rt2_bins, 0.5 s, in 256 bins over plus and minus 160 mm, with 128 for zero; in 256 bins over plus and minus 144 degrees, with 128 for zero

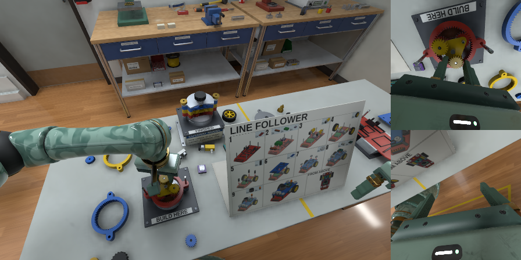R 298 -496 115, -11 0 -99, 1 -100 0, 110. L 362 99 74, 1 0 -100, 14 99 0, 36. Base. Head 0 50. Camera 144 0 567, 64 0 -77, 0 -100 0

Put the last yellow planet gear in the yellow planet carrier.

0 128 128 128 128 128 128 0 129 132 164 128 128 127 171 128 128 128 128 128
